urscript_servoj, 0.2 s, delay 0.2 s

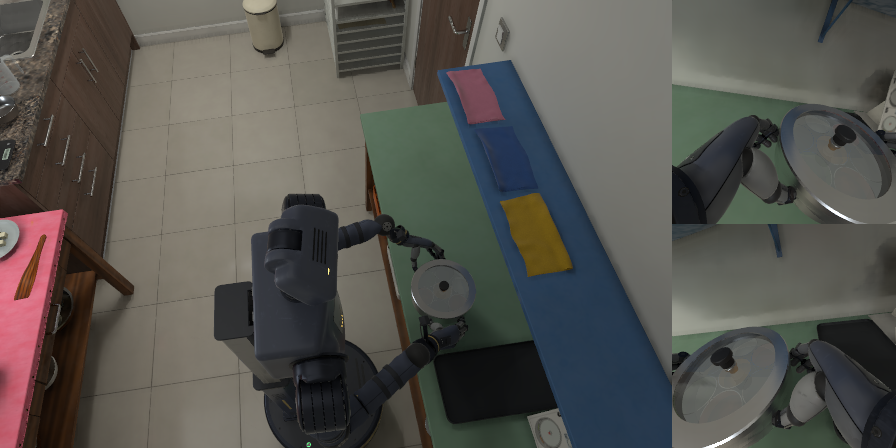R joints -4 4 -31 95 7 -32 55, 460 59 931, 13 73 -67, 99 -17 0, 82, tips 3 3 123, 15 103 123, 2 96 125, -13 88 121, -28 91 109. L joints -14 11 14 99 63 -50 0, 452 238 935, 19 -72 -66, -97 -25 0, 80, tips 4 -4 123, 15 -102 123, 2 -96 125, -13 -92 122, -27 -93 108. Torso joints 903. Base. Camera 136 -385 2378, 1 51 -86, 99 -12 -6
servoj([-0.0658, 0.0717, -0.5490, 1.6536, 0.1176, -0.5498, 0.9669]) # right
rq_move(37) # right
set_thumb([0.003, 0.003, 0.123]) # right
set_index([0.015, 0.103, 0.123]) # right
set_middle([0.002, 0.096, 0.125]) # right
set_ring([-0.013, 0.088, 0.121]) # right
set_little([-0.028, 0.091, 0.109]) # right
servoj([-0.2466, 0.1919, 0.2516, 1.7281, 1.0927, -0.8710, -0.0079]) # left
rq_move(43) # left
set_thumb([0.004, -0.004, 0.123]) # left
set_index([0.015, -0.102, 0.123]) # left
set_middle([0.002, -0.096, 0.125]) # left
set_ring([-0.013, -0.092, 0.122]) # left
set_little([-0.027, -0.093, 0.108]) # left
set_torso([0.903])
set_base([0.000, 0.000, 0.0000])

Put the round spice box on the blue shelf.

servoj([-0.0705, 0.0762, -0.5622, 1.8146, 0.1372, -0.6842, 0.9707]) # right
rq_move(76) # right
set_thumb([0.016, 0.009, 0.126]) # right
set_index([0.021, 0.091, 0.126]) # right
set_middle([0.004, 0.090, 0.125]) # right
servoj([-0.2669, 0.1975, 0.2384, 1.8934, 1.0364, -0.9524, 0.1377]) # left
rq_move(82) # left
set_thumb([0.015, -0.011, 0.125]) # left
set_index([0.021, -0.087, 0.126]) # left
set_middle([0.004, -0.090, 0.126]) # left
set_ring([-0.013, -0.093, 0.122]) # left
set_little([-0.028, -0.094, 0.108]) # left
set_base([0.000, 0.000, -0.0004])
